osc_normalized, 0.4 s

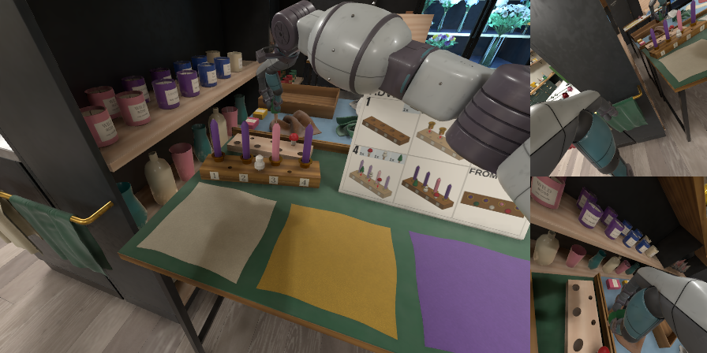R 1012 30 177, 11 -15 -98, 84 55 1, 14, tips 21 40 153, 30 73 154, 6 75 155. L 409 599 154, 0 0 -100, -100 0 0, 119, tips 21 13 152, 30 -130 154, 6 -130 154. Base. Head 4 37. Camera 263 6 446, 80 6 -60, 7 -100 0

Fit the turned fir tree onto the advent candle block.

[-0.221, 0.218, 0.212, 0.002, 0.006, 0.181, 0.99, 0.001, 0.008, 0.000, 0.000, 0.000, 0.000, 0.000, 0.000, 0.000, 0.000, 0.000, 0.000, 0.000, 0.000, 0.000, -1.00, 0.000, 0.000, 0.000, 0.000, 0.000, 0.000, 0.000, 0.000, 0.000, 0.000, 0.000, 0.000, 0.000, 0.000]
